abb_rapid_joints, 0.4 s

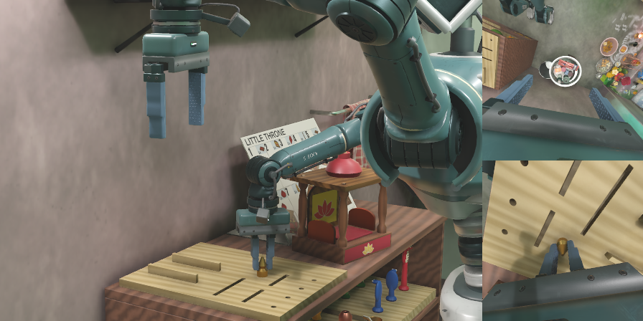R joints 65 47 -89 95 -109 75 -72, 453 -232 826, 0 0 -100, 84 54 0, 20. L joints -1 127 18 103 129 -95 21, 357 381 1234, 0 0 -100, 0 100 0, 110. Torso joints 439. Base. Camera -118 1357 1403, 36 -91 -20, -93 -37 0
T_ROB_R: MoveAbsJ [65.4,47.0,-89.3,95.1,-108.8,74.6,-72.1], vmax, fine, tool0;
T_ROB_R: g_MoveTo 19.5;
T_ROB_L: MoveAbsJ [-1.4,126.6,18.2,102.8,129.3,-95.1,21.2], vmax, fine, tool0;
T_ROB_L: g_MoveTo 110.0;
Set_torso [438.7];
Set_base [0.0,0.0,0.0];

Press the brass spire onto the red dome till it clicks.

T_ROB_R: MoveAbsJ [66.5,47.9,-88.7,96.6,-107.9,76.0,-71.7], vmax, fine, tool0;
T_ROB_R: g_MoveTo 0.3;
T_ROB_L: MoveAbsJ [-1.4,126.5,18.2,102.8,129.3,-95.1,21.2], vmax, fine, tool0;
Set_base [-0.1,-0.2,0.0];
